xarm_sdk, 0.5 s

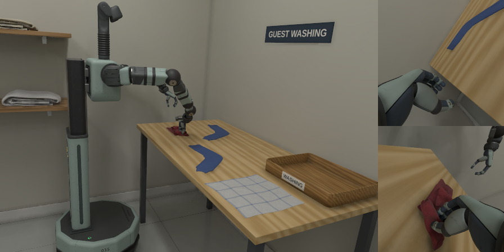R 531 -74 18, 0 4 -100, 10 99 4, 8, tips 12 26 104, 17 48 106, 3 47 105, -11 43 103. L 592 273 128, 1 -1 -100, -98 21 -1, 33, tips 13 -17 104, 18 -62 105, 3 -62 105, -10 -62 102. Base. Camera -226 -1725 548, 42 87 -26, 90 -42 6
right.set_servo_cartesian([531.2, -74.1, 18.4, 177.7, -0.2, 174.0])
right.set_gripper_position(88)
right.move_thumb(11.7, 26.3, 104.2)
right.move_index(17.4, 47.6, 105.5)
right.move_middle(3.1, 46.9, 104.8)
right.move_ring(-10.7, 42.9, 102.8)
left.set_servo_cartesian([591.9, 272.5, 127.9, -179.4, -0.3, -102.0])
left.set_gripper_position(344)
left.move_thumb(12.7, -16.6, 104.5)
left.move_index(17.6, -61.7, 105.2)
left.move_middle(3.3, -62.0, 105.1)
left.move_ring(-10.4, -61.8, 102.4)
base.move(0.0, 0.0, 0.0)

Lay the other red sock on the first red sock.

right.set_servo_cartesian([530.2, -70.4, 27.5, 178.3, -0.3, 174.5])
right.set_gripper_position(4)
right.move_thumb(15.3, 50.9, 95.2)
right.move_index(16.5, 32.5, 99.4)
right.move_middle(3.9, 40.7, 101.8)
right.move_ring(-10.8, 41.3, 101.9)
left.set_servo_cartesian([592.7, 272.2, 127.4, -179.4, -0.4, -102.0])
left.set_gripper_position(346)
left.move_thumb(12.6, -16.7, 104.1)
left.move_index(17.6, -62.0, 104.5)
left.move_middle(2.6, -61.9, 104.9)
left.move_ring(-10.5, -62.0, 102.4)
base.move(0.0, 0.1, 0.0)
